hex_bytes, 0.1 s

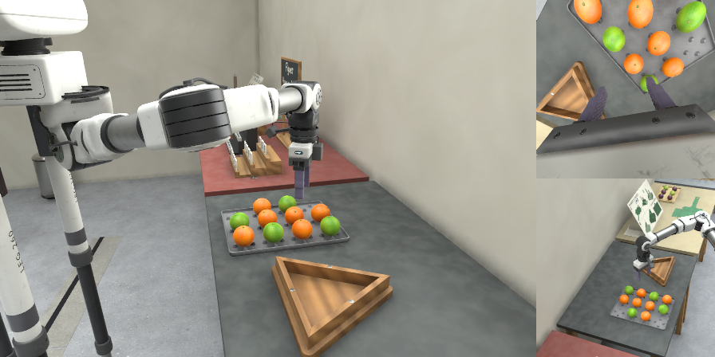R 79 364 855, 0 100 -1, 27 1 96, 69. Base. Camera 1325, -1 37 93, 100 2 0

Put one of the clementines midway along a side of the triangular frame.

8048398D07FE7EF836606800800800
